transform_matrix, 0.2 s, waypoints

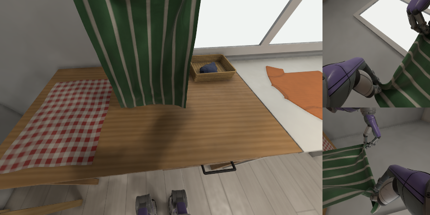R 518 -123 1271, 77 0 -64, 34 85 41, 0, tips 17 38 124, 21 49 125, 7 49 125, -13 47 121. L 518 121 1268, 76 0 -65, -62 27 -74, 0, tips 15 -39 124, 22 -51 126, 4 -49 125, -13 -47 121. Base. Head -6 54. Camera 172 -8 1260, 59 -6 -81, -10 -99 0
right matrix: -0.544 0.341 0.767 0.518 0.532 0.847 0.001 -0.123 -0.649 0.408 -0.642 1.271; gripper: 0.000; thumb: 0.017 0.038 0.124; index: 0.021 0.049 0.125; middle: 0.007 0.049 0.125; ring: -0.013 0.047 0.121
left matrix: -0.177 -0.621 0.764 0.518 -0.963 0.271 -0.002 0.121 -0.205 -0.736 -0.645 1.268; gripper: 0.000; thumb: 0.015 -0.039 0.124; index: 0.022 -0.051 0.126; middle: 0.004 -0.049 0.125; ring: -0.013 -0.047 0.121
base: 0.000 0.000 0.000
head: -0.105 0.942

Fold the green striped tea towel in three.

right matrix: -0.545 0.350 0.762 0.517 0.536 0.844 -0.004 -0.124 -0.645 0.407 -0.647 1.271; thumb: 0.020 0.073 0.106; index: 0.019 0.029 0.115; middle: 0.005 0.040 0.120
left matrix: -0.177 -0.623 0.762 0.517 -0.962 0.271 -0.001 0.120 -0.206 -0.734 -0.648 1.268; thumb: 0.020 -0.075 0.105; index: 0.019 -0.027 0.113; middle: 0.005 -0.038 0.119; ring: -0.013 -0.048 0.121
base: -0.002 -0.002 0.000
head: -0.106 0.942
